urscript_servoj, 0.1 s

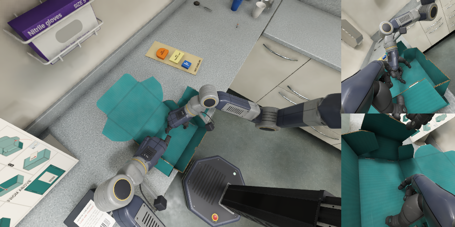R joints 15 21 -37 88 33 -74 -25, 474 -19 17, -6 5 -100, 64 77 -1, 49, tips 16 4 125, 15 91 125, 6 43 74, -10 40 66, -21 40 60. L joints 42 43 -50 84 83 -94 -65, 465 120 129, 0 -23 -97, -1 97 -23, 28, tips 15 -18 106, 16 -78 107, 6 -44 74, -10 -40 66, -22 -39 60. Torso joints 669. Base. Camera 410 200 694, 18 -37 -91, -83 -55 6
servoj([0.2589, 0.3719, -0.6492, 1.5444, 0.5721, -1.2896, -0.4361]) # right
rq_move(126) # right
set_thumb([0.016, 0.004, 0.125]) # right
set_index([0.015, 0.091, 0.125]) # right
set_middle([0.006, 0.043, 0.074]) # right
set_ring([-0.010, 0.040, 0.066]) # right
set_little([-0.021, 0.040, 0.060]) # right
servoj([0.7278, 0.7503, -0.8758, 1.4688, 1.4438, -1.6329, -1.1333]) # left
rq_move(179) # left
set_thumb([0.015, -0.018, 0.106]) # left
set_index([0.016, -0.078, 0.107]) # left
set_middle([0.006, -0.044, 0.074]) # left
set_ring([-0.010, -0.040, 0.066]) # left
set_little([-0.022, -0.039, 0.060]) # left
set_torso([0.669])
set_base([0.000, 0.000, 0.0000])

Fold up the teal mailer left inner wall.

servoj([0.2672, 0.3506, -0.6487, 1.5258, 0.5809, -1.2616, -0.4677]) # right
rq_move(166) # right
set_thumb([0.016, 0.008, 0.125]) # right
set_index([0.014, 0.091, 0.125]) # right
servoj([0.6464, 0.7466, -0.8978, 1.4862, 1.4196, -1.5540, -1.0637]) # left
rq_move(176) # left
set_thumb([0.015, -0.016, 0.106]) # left
set_middle([0.006, -0.044, 0.075]) # left
set_little([-0.021, -0.039, 0.060]) # left
set_torso([0.668])
set_base([0.000, 0.000, -0.0006])
